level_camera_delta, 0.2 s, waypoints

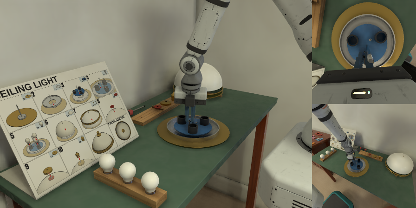R 121 435 960, 2 98 18, 99 0 -16, 8. Base. Camera 497, 0 37 93, 100 1 0

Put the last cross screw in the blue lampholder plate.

R502504504500512500498 B500500500
